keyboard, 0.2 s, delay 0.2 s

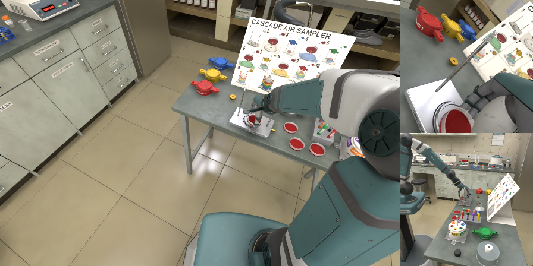R 221 559 478, 0 100 0, 9 0 100, 49, tips 16 9 124, 21 73 126, 4 72 126. Base. Head 12 54. Camera 1419, 0 81 58, 100 0 0

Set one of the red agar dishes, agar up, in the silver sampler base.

> f5 w4 x15
